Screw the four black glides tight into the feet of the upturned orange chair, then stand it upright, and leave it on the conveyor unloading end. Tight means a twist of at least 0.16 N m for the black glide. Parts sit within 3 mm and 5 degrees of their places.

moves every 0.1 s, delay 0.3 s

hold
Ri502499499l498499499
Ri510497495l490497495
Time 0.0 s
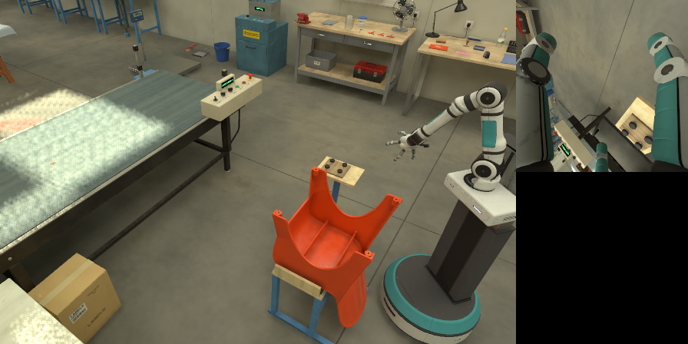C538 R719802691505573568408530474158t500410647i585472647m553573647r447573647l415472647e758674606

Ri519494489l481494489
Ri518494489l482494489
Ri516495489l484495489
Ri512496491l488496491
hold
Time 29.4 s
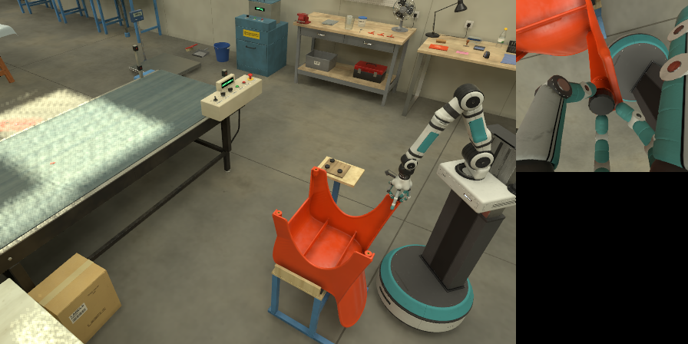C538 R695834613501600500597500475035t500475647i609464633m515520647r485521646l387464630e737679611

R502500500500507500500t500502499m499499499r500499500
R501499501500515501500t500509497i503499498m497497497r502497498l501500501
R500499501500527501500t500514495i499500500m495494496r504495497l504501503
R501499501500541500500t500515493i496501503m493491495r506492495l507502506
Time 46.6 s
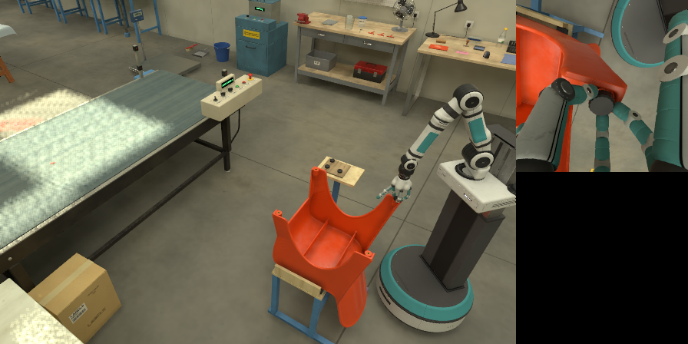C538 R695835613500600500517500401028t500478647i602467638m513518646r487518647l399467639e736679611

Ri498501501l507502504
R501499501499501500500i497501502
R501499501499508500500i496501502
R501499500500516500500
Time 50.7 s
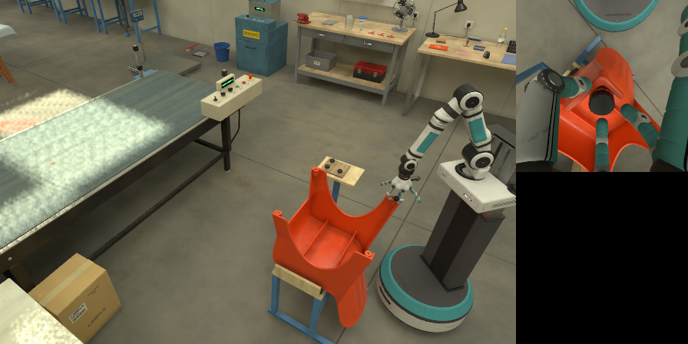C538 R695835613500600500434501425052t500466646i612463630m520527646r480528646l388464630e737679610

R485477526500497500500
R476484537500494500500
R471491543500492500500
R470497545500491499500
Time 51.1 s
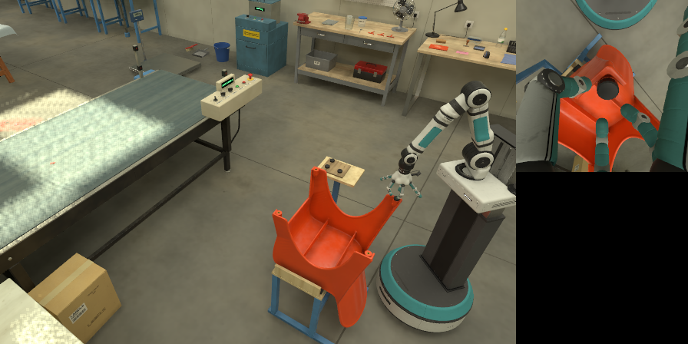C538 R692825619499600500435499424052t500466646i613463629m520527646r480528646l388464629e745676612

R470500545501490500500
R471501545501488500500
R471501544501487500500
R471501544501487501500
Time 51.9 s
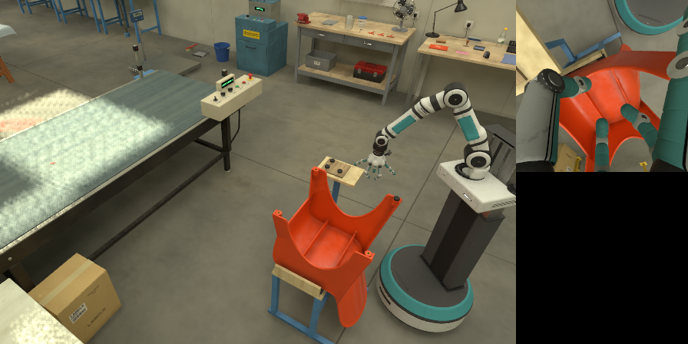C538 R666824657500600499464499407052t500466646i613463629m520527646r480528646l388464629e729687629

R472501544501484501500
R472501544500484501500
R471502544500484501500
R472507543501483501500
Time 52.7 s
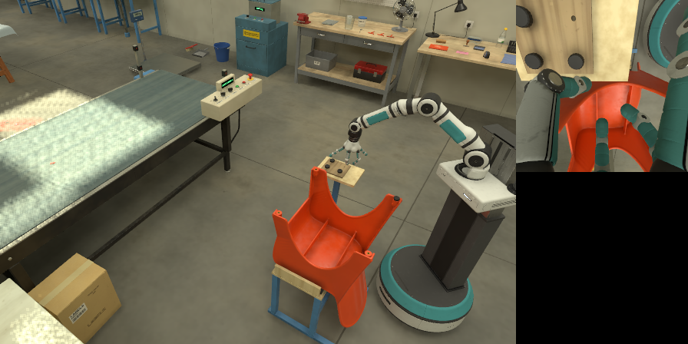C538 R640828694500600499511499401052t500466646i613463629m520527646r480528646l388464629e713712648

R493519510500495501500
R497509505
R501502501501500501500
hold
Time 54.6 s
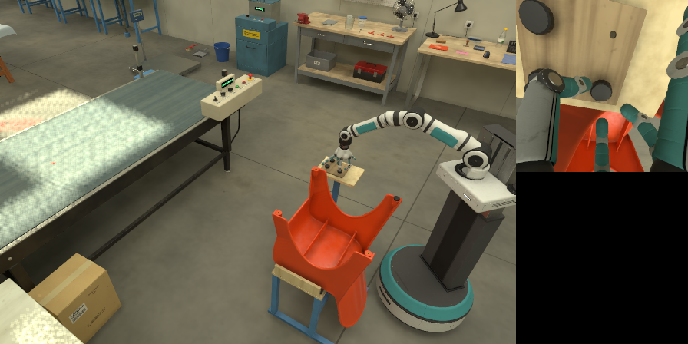C538 R635851703500600500523500403052t500466646i613463629m520527646r480528646l387464629e706733655

hold
hold
hold
Rt500501500m499499500r501499500
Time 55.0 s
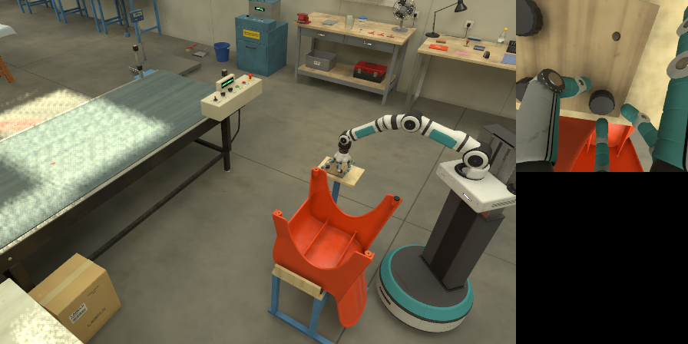C538 R635855702500600500523500403052t500466646i613463629m520527646r480528646l387464629e705736656

Rt500504500m497497500r502497500
hold
Rt500504500m497497500r502497500
Rt500504500m497496500r502497500
Rt500504500m497496500r502497500
Rt500504500m497496500r503497500
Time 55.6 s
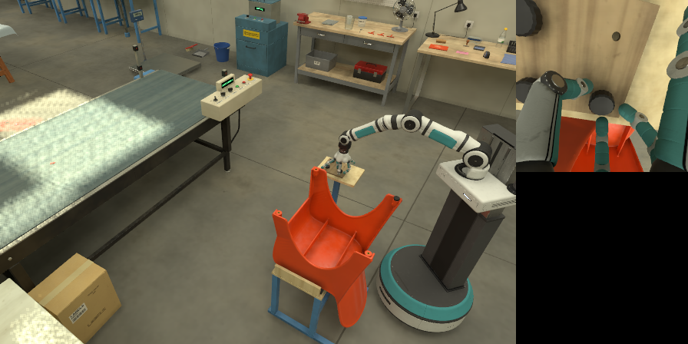C538 R635855702500600500523500403045t500470646i613463629m518524646r482525646l387464629e705736655

Rt500504500m497496500r503497500
Rt500504500m497496500r503496500
Rt500504500m497496500r502496500
R501497500t500499500m500499500r502496500
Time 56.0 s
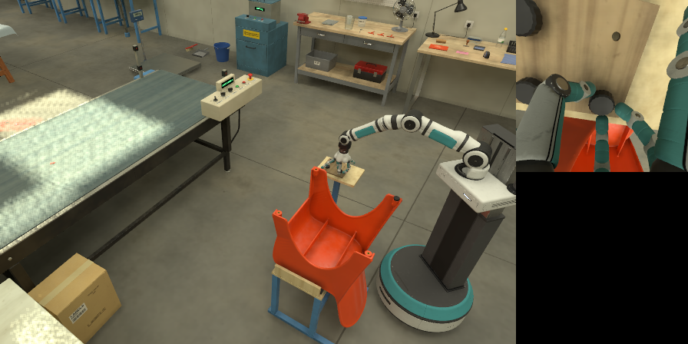C538 R635855702500600500523500403035t500475646i613463629m514520647r485522646l387464629e705736655

R501487499t500501500m499498499r500499500
R501476499t500506497i499501501m496495497r503497498l502501502
R501464495500499500500t500512495i496502504m494492496r505494496l506502505
R502458490500498500500t500510495i494502505m495493496
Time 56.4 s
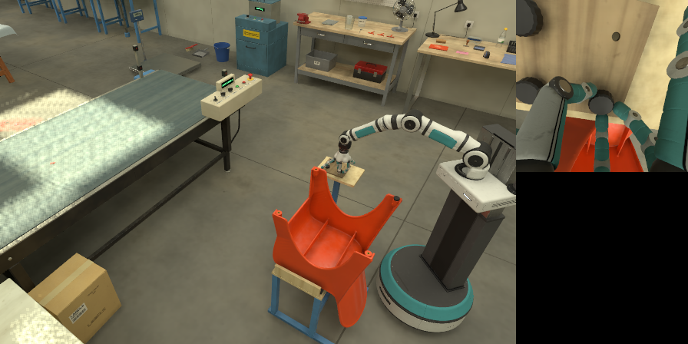C538 R635854703500600500523500403031t500475647i613463629m514518647r486519647l387464629e706735655

R501456480500495500500i494502505m495492496l506502505
R501458469500492500500i494502505l506502505
R500465459500490500500t500510495i494502505m494492495r505493496l506502505
R500472454499489500500i494502505l506502504
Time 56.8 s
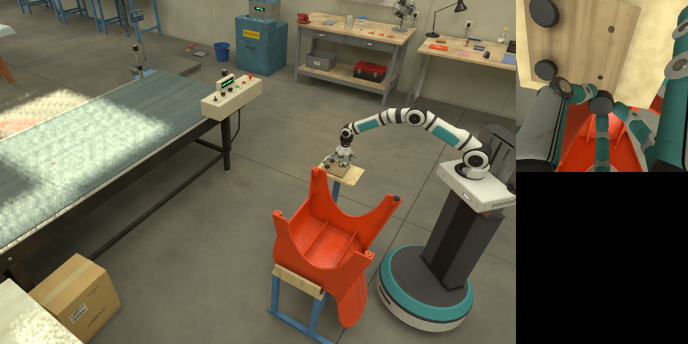C538 R635837698500600500527500404029t500477646i607465634m513518647r487519646l393465634e709722651

R500483450499487499500i494502504l506502504
R500491448500486499500t500512495i497501502m494491495r506492496l507502504
R500496446500486500500t500512494m493490495r506492495l507502504
R500496446499486500500i498501501l507502504
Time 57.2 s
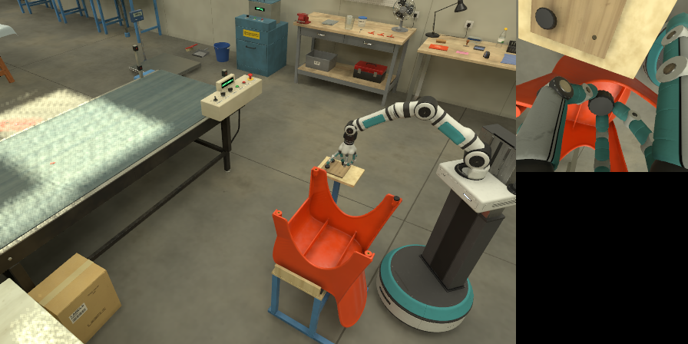C538 R634826679500600500543500410029t500477646i600467640m513517646r487518646l401468640e711708641

R501497446499486500500l506502503
R500497446500486500500i497501502
R500497446500486500500i496501502
R500497446499485500500
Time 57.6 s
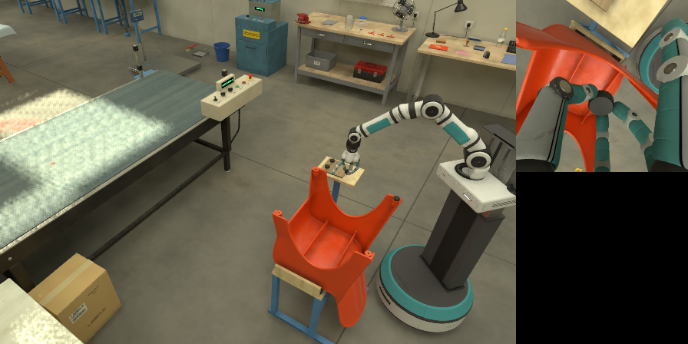C538 R634824656500600500561500421028t500477646i597469641m512517647r487518646l408470644e712701630

R501498446499485500500
R500497447500485500500i498501501
R500497447500485500500
R500498447499485500500i498501501
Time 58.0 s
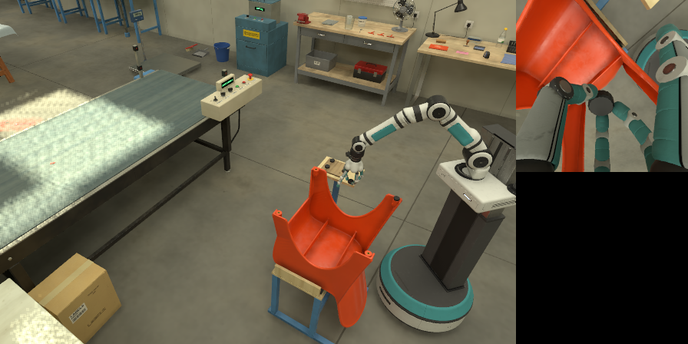C538 R634824632500600500577500436028t500477646i593470644m512517647r487518646l410471645e713698619

R500498447499485500500
R500497447499485500500
R500497447499485500500i498500501m494490494
R500497447500485500500
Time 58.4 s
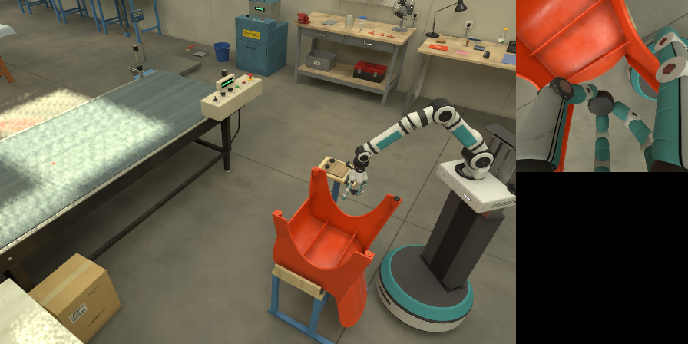C538 R633823609500600500589500455028t500477646i591471644m512517647r487518646l410471645e713697609

R500498447500485500500
R500498447499485500500
R500497447499485500500
R500497447499486500500
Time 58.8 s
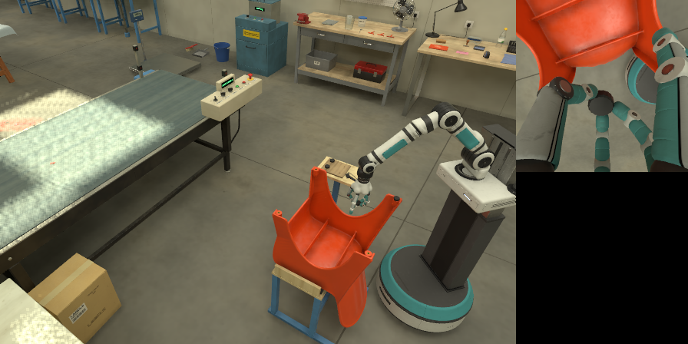C538 R633822586500600501597500477028t500477646i590471645m513517647r487519646l410471645e713697598

R500497448499486500500
R500498448500486500500
R500498448500486500500
R500499448499486500500
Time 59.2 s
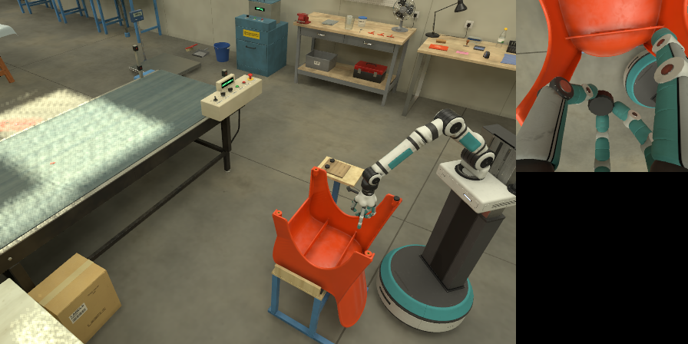C538 R633822563500600500600500498028t500477646i590471645m513517647r487519646l410471645e712700588

R500501448499487500500
R500503449499487500500
R500504453499488500500
R500504460499490501500r505491495
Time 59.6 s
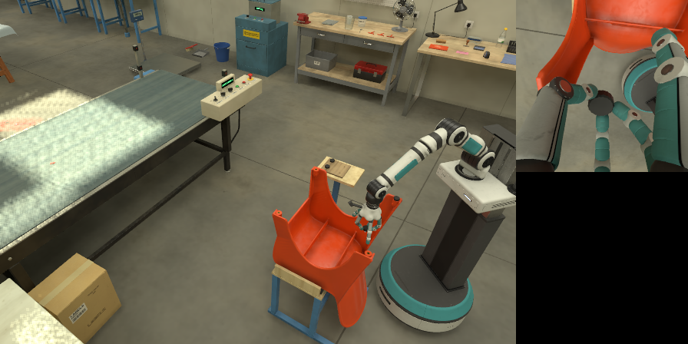C538 R632822539501600501598499519028t500477646i590471645m513517646r487519646l410471645e711707577

R500503469499492501500
R500501477500494500500
R500500488
hold
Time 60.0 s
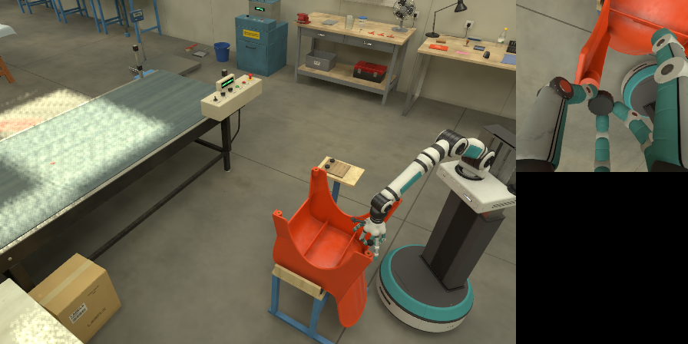C538 R632824521500600500594500534028t500477646i590471645m513517646r487518646l410471645e710715568

hold
R501498502499500500500
hold
hold
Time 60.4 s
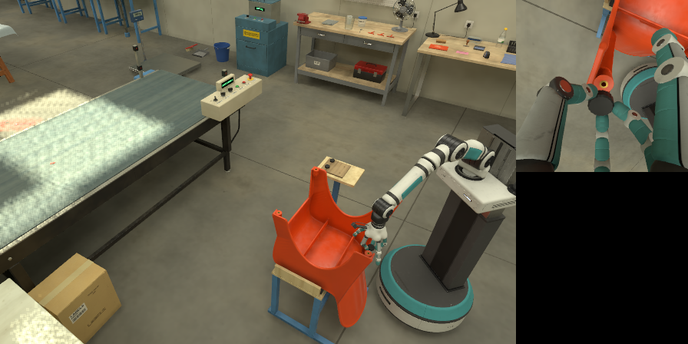C538 R632824518500600501593499536028t500477646i590471645m513517646r487518646l410471645e710717566

R501499501
hold
R501499502
R501499503
R501498503
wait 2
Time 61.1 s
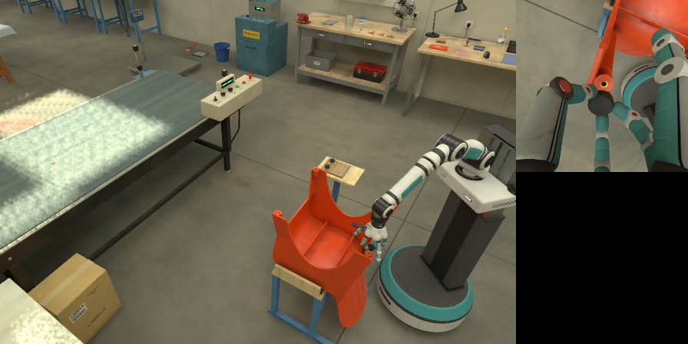C538 R632824518501600500593499537028t500477646i590471645m513517646r487518646l410471645e710717567

hold
R501500501
R500503502
R500504502
R500504502
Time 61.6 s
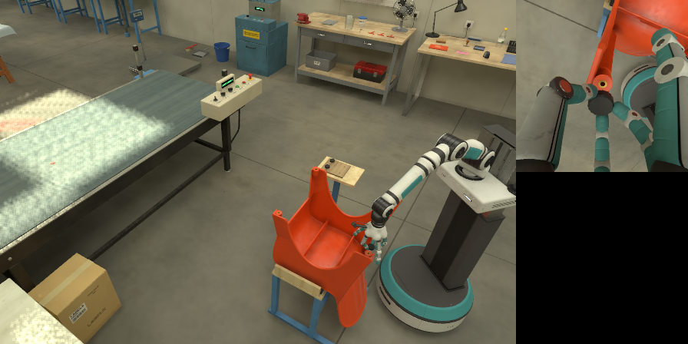C538 R632824518501600500593499537028t500477646i590471645m513517646r487518646l410471645e710717567

R501504502
R501505503
R501505503m493491495r504491496
R500505502
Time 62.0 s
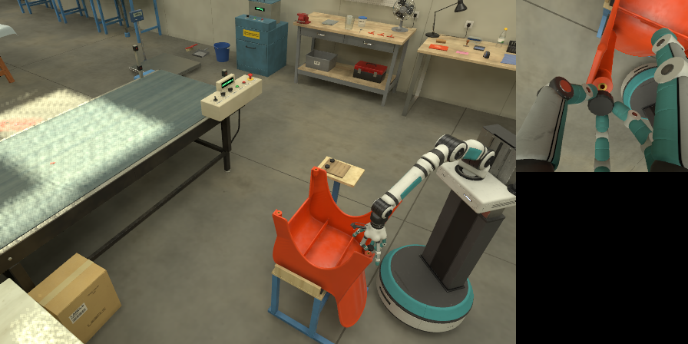C538 R632826518501600500593499537028t500477646i590471645m513517646r487518646l410471645e709718567

R500505501
R501504501
R501504502
R501504502
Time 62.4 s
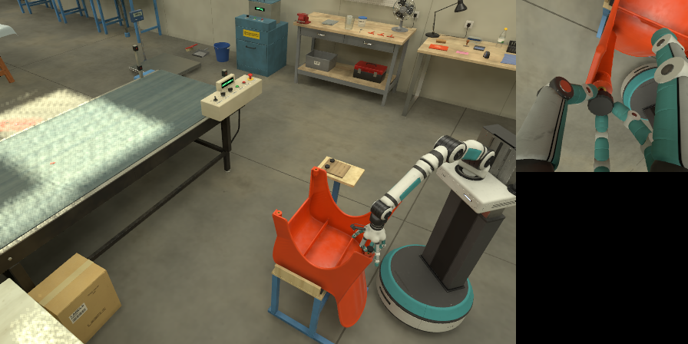C538 R631829519501600500593499536028t500477646i590471645m512517646r486518646l410471645e709719566

R501505502
R501505501
R501505501
R501504501
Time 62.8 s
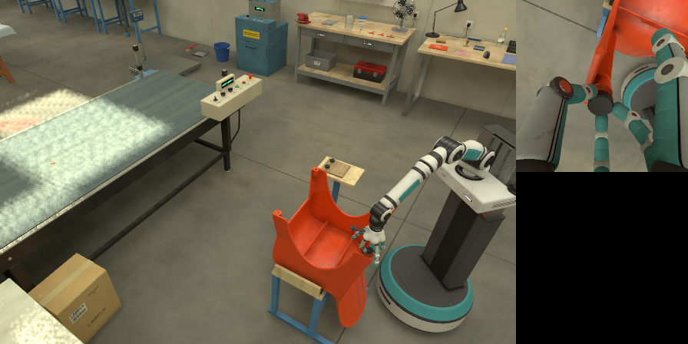C538 R632832519501600500593499537028t500477646i590471645m512517646r486518646l410471645e708720566

R501503501
hold
Rt500512494m495490495r506492495
R501501501500501500500
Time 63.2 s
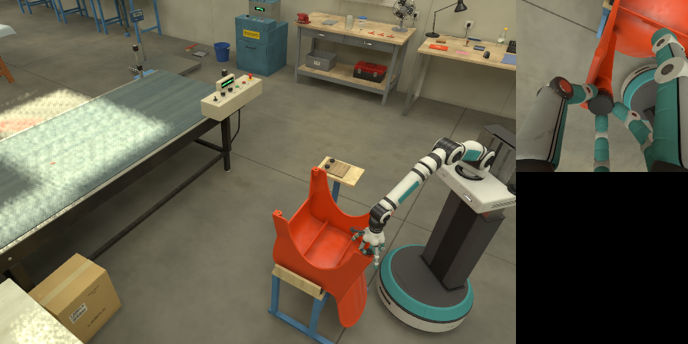C538 R631834519501600500593499536028t500477646i590471645m512518647r486518646l410471645e708722566

hold
hold
R501500501500521500500
R502500501500543500500
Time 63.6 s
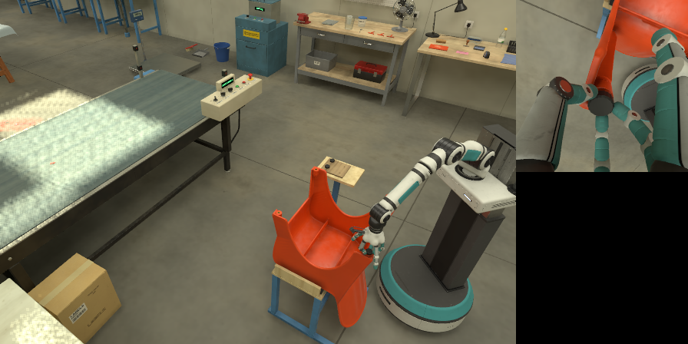C538 R631834519500600500593500536028t500477646i590471645m512517647r487518646l410471645e708722566

R501500501500553500500
R501500501500554500500
R501500501500553500500
R501500501500553500500m492491494r503490496
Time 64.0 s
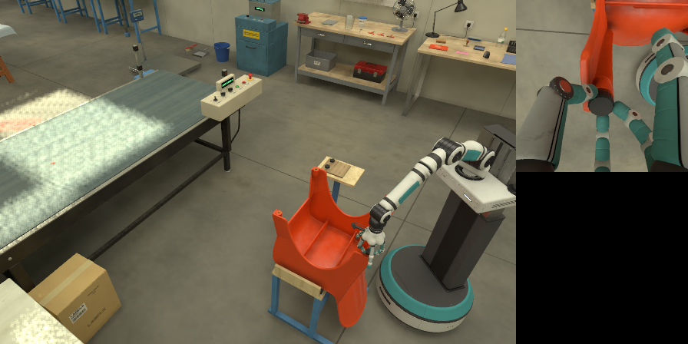C538 R632834519500600500599500486028t500478646i590471645m513517647r488519646l410471645e708722566

R501500501500554500500
R501500501500554500500
R501500501500553500500
R501500501500553500500
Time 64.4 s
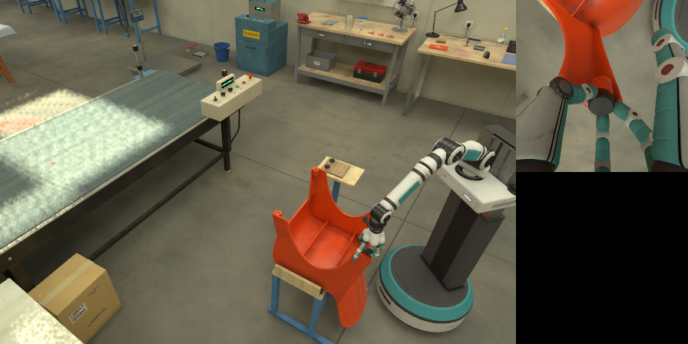C538 R632834519500600500560500420028t500478646i590471645m513517646r487519646l410471645e708722566

R501500502500554500500
R501500502500554500500
R501500502500553500500
R501500502500553500500
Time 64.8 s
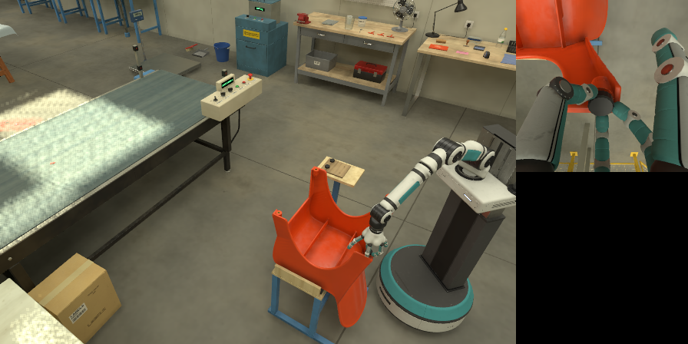C538 R632834518500600500485500401028t500478646i590471645m512517646r487519646l410471645e708721566

R501500502500554500500
R501500502500554500500
R501500502500553500500
R502500503500553500500
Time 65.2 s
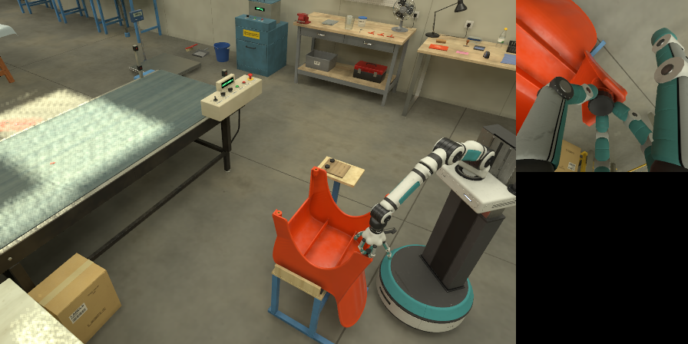C538 R632834518500600500419500441028t500478646i590471645m513517646r487519646l410471645e708721566

R502500503500554500500
R502500502500554500500
R502500502500553500500
R502500502500553500500
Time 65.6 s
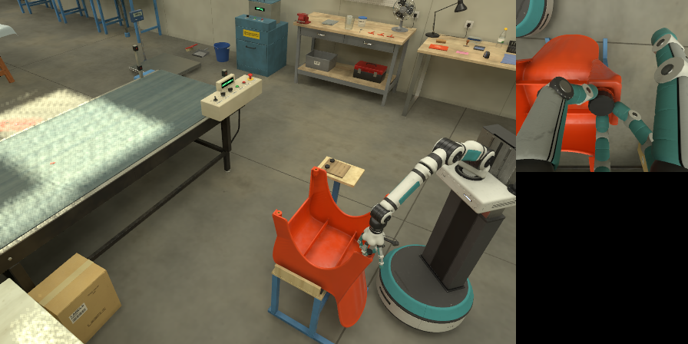C538 R631834518499600500401499516028t500478646i590471645m513517646r487519646l410471645e708721566

R502500502500554500500
R502500502500554500500
R503500502500553500500
R503500502500553500500
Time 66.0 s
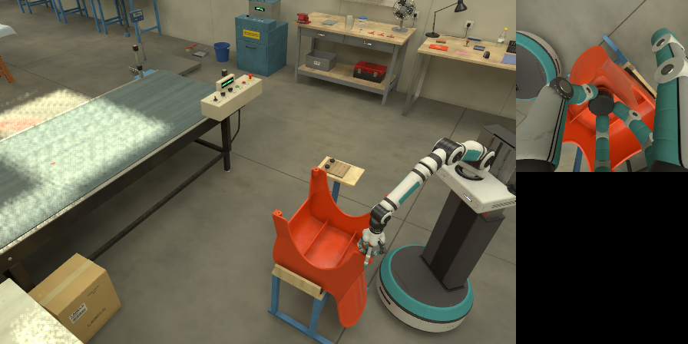C538 R631834518499600501442499581028t500478646i590471645m513517646r487519646l410471645e708722565

R503500502499553500500
R502500502499554500500
R502500501500554499500
R502500501500550499500
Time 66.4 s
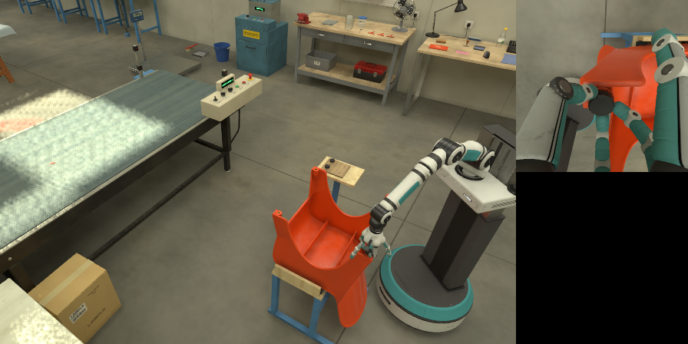C538 R631834519500600500516500599028t500478646i590471645m513517646r487519646l410471645e708721566

R502500501500531500500
R502500501500512500500
hold
hold
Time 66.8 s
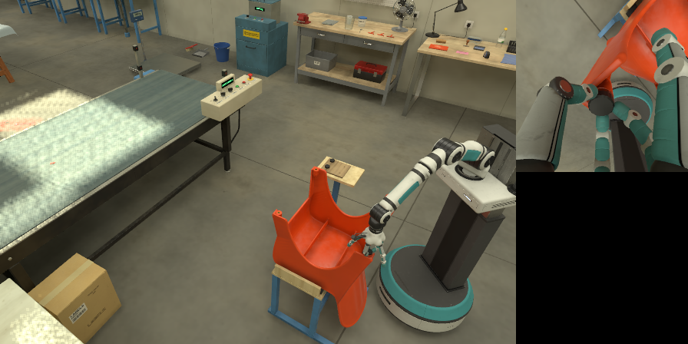C538 R631834519500600500573500568028t500477646i590471645m513517646r487518646l410471645e708722566

R502500501500499500500t500509496m494494496r503493497
R502500501500496500500t500503499m498498499r501498499
R502499501500490500500t500499500m501500500r500501500
R502499501500482500500m501500500
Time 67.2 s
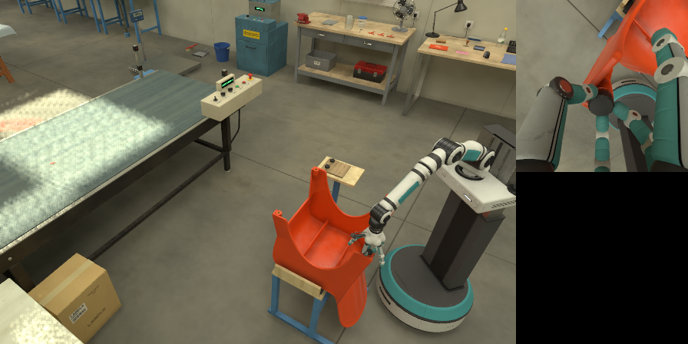C538 R631834519500600500574500567028t500477646i590471645m513517646r487518646l410471645e708722566

R502499501500467500500m501500500r500501500
R501498501500454500500t500500499m501500500r499501500
R501497501500449500500t500498499m502502499r498503500
R501497501500448500500t500496499m502503499r498503500
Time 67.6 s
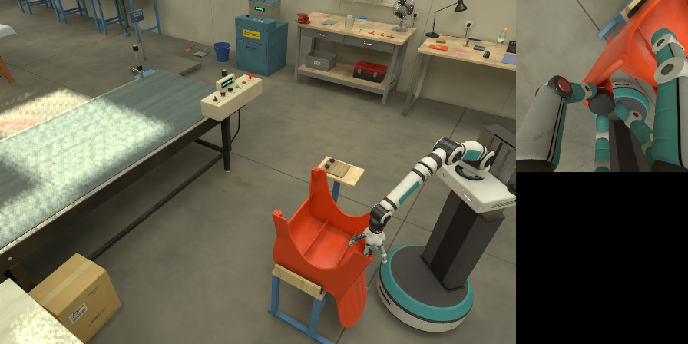C538 R632834519500600500552500585032t500475646i590471645m514519647r487520646l410471645e708721566

R501497501500447500500t500497500m502503499
R501498501500447500500i505498497r499501500l495498497
R501499501500448500500t500500501i513496492m501502501r499501501l487496493
R500499502500448500500t500500501i513496492l487496492
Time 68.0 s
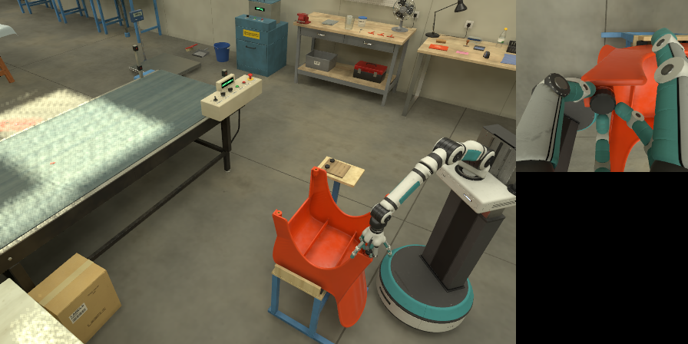C538 R632834519500600500477499597038t500472645i590471645m516521646r485522646l410471645e708721566

R500499502500448499500i513496491r499501500l487496491
R501499501500448499500t500499500i511497491r499500500l489496491
R501499501500448500500i509497492l491497493
R501498501500448500500i506498495l494498495
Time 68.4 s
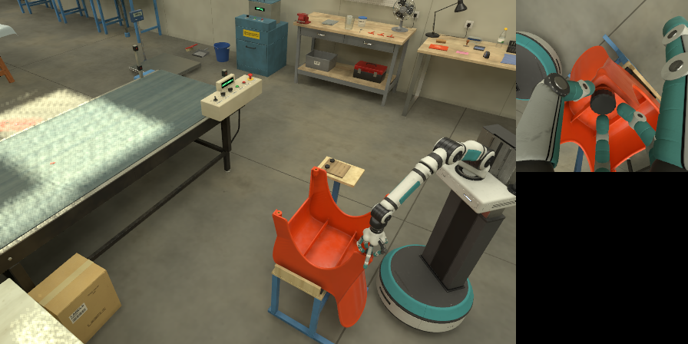C538 R632833519500600500415500553041t500472647i603466637m517523647r484523647l397467637e708721566

R501498501500448500500i503499498
R501499501499448500500i502500499
R501499502500448500500
R501499502500448500500
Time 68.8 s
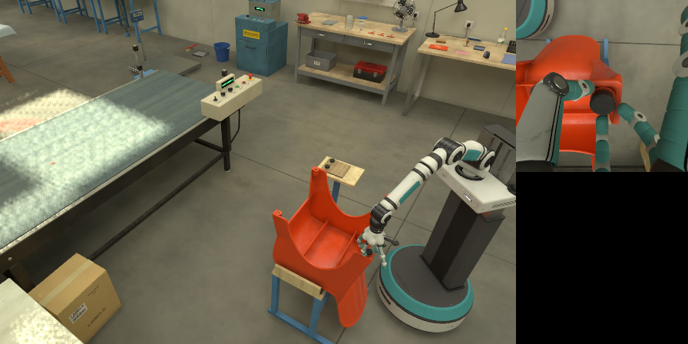C538 R632833519500600500402500478042t500471646i612463630m517523647r483523647l388464630e708721566

R501499501500447500500
R500499501500448500500
R500499501500448500500
R501499501500448500500
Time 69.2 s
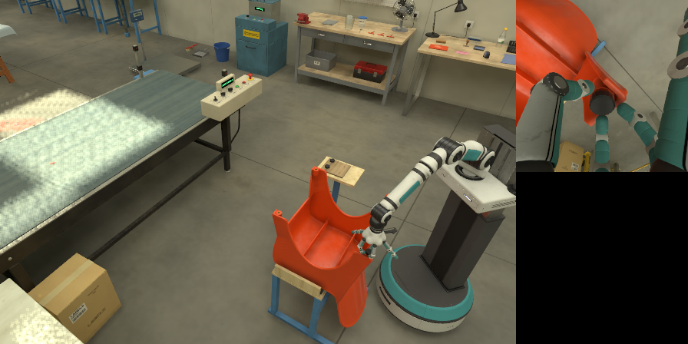C538 R632833519500600500447500415042t500471646i613464629m517523647r483523647l388464629e708721566

R501499502500448500500
R501499502500448500500
R501499501500448500500
R501500501500448500500
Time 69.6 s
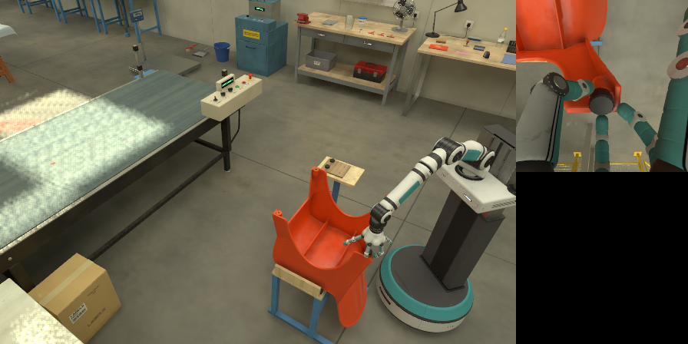C538 R632834519500600500522500402042t500471646i613464629m517523647r483523647l388464629e708721566

R501500501500448500500
R501499501499448500500
R501499501499447500500
R501499502500447500500
